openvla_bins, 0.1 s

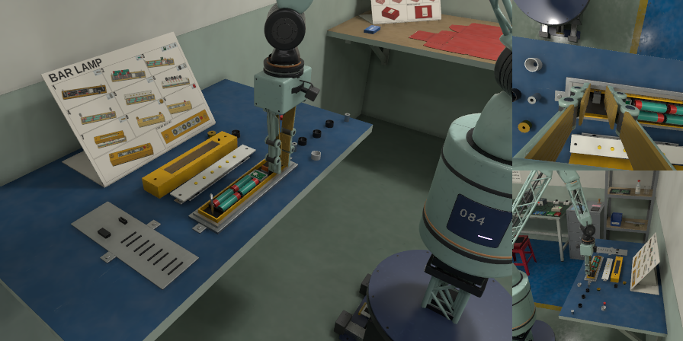R 60 -26 1041, 0 82 57, -60 46 -66, 30. Base. Camera 1408, 0 -82 -58

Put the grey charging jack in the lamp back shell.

128 119 122 128 129 128 44 128 128 128
